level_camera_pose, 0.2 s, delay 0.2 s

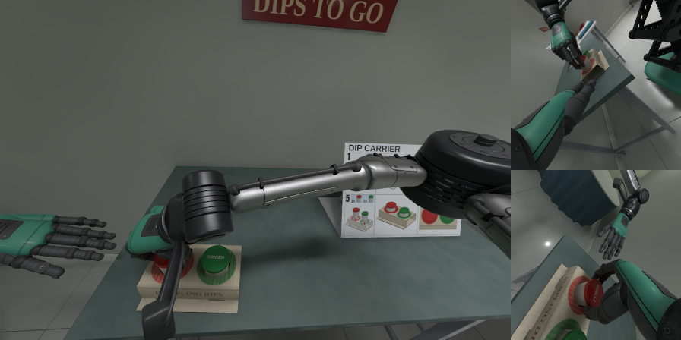R -149 325 195, 1 95 31, -100 -2 8, 48, tips 14 14 125, 23 76 125, 6 77 125, -10 43 56, -22 42 51. L -379 373 197, 13 98 18, -98 15 -11, 29, tips 55 -104 75, 27 -143 97, 5 -153 103, -17 -143 100, -40 -123 85. Base. Camera 1171, 3 53 85, 100 -6 0
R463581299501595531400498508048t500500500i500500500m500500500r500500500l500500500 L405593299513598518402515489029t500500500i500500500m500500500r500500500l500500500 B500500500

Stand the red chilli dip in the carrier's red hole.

R463584299501595531400498508052t500497500i500503500m500503500 L405594299513598518402515489029r500497496
